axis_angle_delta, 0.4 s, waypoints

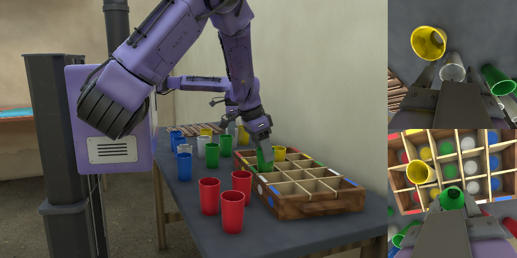R 451 7 107, 33 3 -94, 8 -100 0, 52. L 440 419 70, 0 0 -100, -26 -97 0, 74. Base. Camera 183 -761 384, 7 97 -24, 100 -8 -3

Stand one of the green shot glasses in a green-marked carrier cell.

right position: -0.1 0.0 -2.5; rotation: 0.76 -0.26 0.60 0.1; gripper: 4.8
left position: 0.0 0.0 0.0
base: 0.0 0.0 0.0
